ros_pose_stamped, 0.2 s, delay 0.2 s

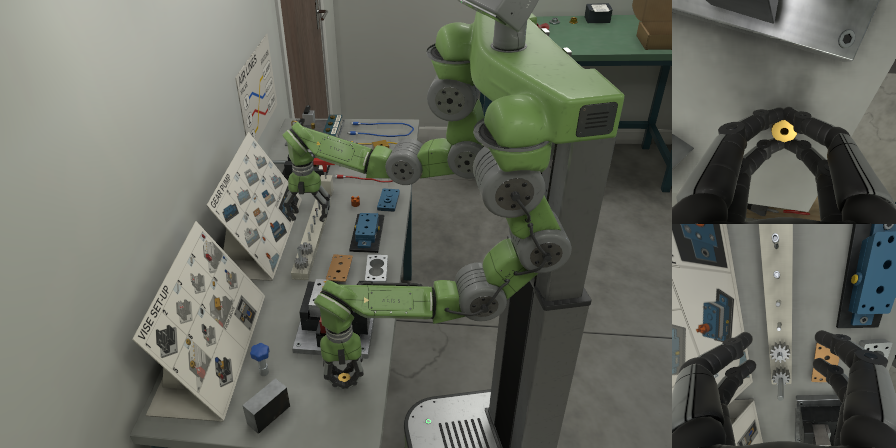R 463 -380 131, 0 1 -100, -97 25 1, 69, tips 19 -43 147, 18 43 147, -18 43 147, -18 -43 146. L 420 166 25, 0 0 -100, -100 4 0, 0, tips 20 5 145, 18 -6 146, -18 -4 144, -18 5 145. Base. Camera 448 1146 1196, -3 -81 -59, -99 9 -7
right_pose: {position: {x: 0.4627, y: -0.3805, z: 0.1312}, orientation: {x: 0.613, y: -0.790, z: -0.003, w: 0.000}}
right_gripper: {position: 0.0695}
right_thumb: {thumb_x: 0.0185, thumb_y: -0.0427, thumb_z: 0.1468}
right_index: {index_x: 0.0184, index_y: 0.0428, index_z: 0.1469}
right_middle: {middle_x: -0.0184, middle_y: 0.0431, middle_z: 0.1470}
right_ring: {ring_x: -0.0184, ring_y: -0.0429, ring_z: 0.1465}
left_pose: {position: {x: 0.4205, y: 0.1663, z: 0.0252}, orientation: {x: 0.694, y: -0.720, z: -0.003, w: 0.001}}
left_gripper: {position: 0.0000}
left_thumb: {thumb_x: 0.0196, thumb_y: 0.0048, thumb_z: 0.1455}
left_index: {index_x: 0.0184, index_y: -0.0058, index_z: 0.1458}
left_middle: {middle_x: -0.0184, middle_y: -0.0036, middle_z: 0.1441}
left_ring: {ring_x: -0.0184, ring_y: 0.0047, ring_z: 0.1448}
base: {forward: 0.0000, left: 0.0000, turn_left: 0.000}

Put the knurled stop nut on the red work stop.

right_pose: {position: {x: 0.4626, y: -0.3805, z: 0.1312}, orientation: {x: 0.613, y: -0.790, z: -0.003, w: 0.000}}
right_gripper: {position: 0.0701}
right_thumb: {thumb_x: 0.0185, thumb_y: -0.0425, thumb_z: 0.1468}
right_index: {index_x: 0.0184, index_y: 0.0431, index_z: 0.1469}
right_middle: {middle_x: -0.0184, middle_y: 0.0434, middle_z: 0.1470}
right_ring: {ring_x: -0.0184, ring_y: -0.0433, ring_z: 0.1465}
left_pose: {position: {x: 0.4209, y: 0.1609, z: 0.0976}, orientation: {x: 0.706, y: -0.708, z: -0.002, w: 0.000}}
left_thumb: {thumb_x: 0.0186, thumb_y: -0.0034, thumb_z: 0.1416}
left_index: {index_x: 0.0184, index_y: 0.0076, index_z: 0.1397}
left_middle: {middle_x: -0.0184, middle_y: 0.0058, middle_z: 0.1394}
left_ring: {ring_x: -0.0184, ring_y: -0.0063, ring_z: 0.1396}
base: {forward: 0.0001, left: 0.0001, turn_left: 0.000}
